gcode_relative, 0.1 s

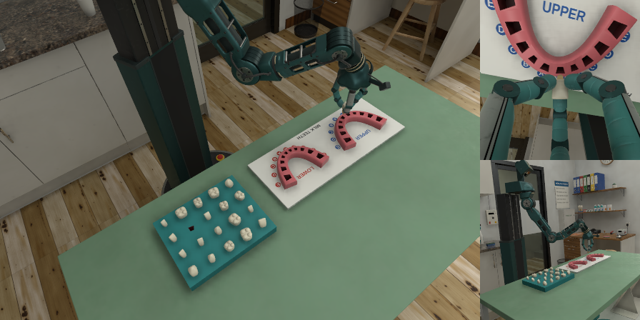R 528 170 89, 0 0 -100, -62 -78 0, 13, tips 0 -14 152, 13 8 152, -13 8 152. Base. Camera 702 -605 776, -39 48 -78, 83 56 -7

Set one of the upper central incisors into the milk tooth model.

G91 G1 X0.3 Y-1.0 Z-6.7 A0.0 B0.0 C0.0 S0.2
